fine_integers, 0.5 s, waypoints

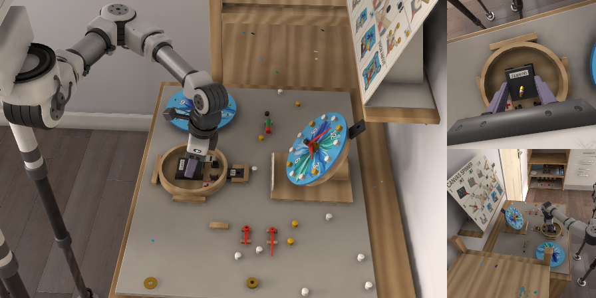R 554 76 46, -26 2 -97, 6 100 0, 53. Base. Camera 659 -942 1089, -1 72 -70, 100 1 -1
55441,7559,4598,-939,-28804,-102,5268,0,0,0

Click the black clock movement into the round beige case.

55350,7560,3508,-945,-28799,-95,4269,3,4,1
